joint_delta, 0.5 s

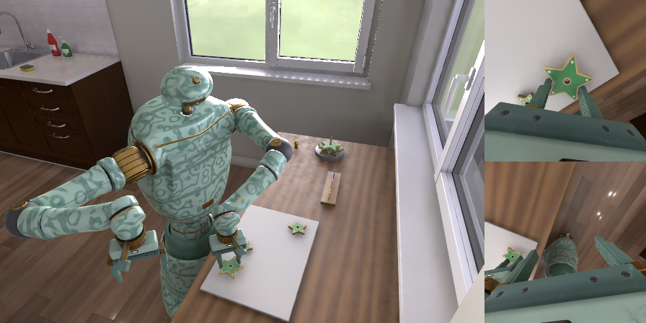R joints 144 89 -119 128 143 -125 114, 364 -397 221, 0 0 -100, -50 -86 1, 110. L joints 101 -13 -109 80 117 -84 86, 410 -131 53, 1 -1 -100, -51 -86 1, 51. Torso joints 246. Base. Camera 955 -594 943, -58 58 -56, 72 69 -4

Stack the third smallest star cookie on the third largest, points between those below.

L624683509725557497630497
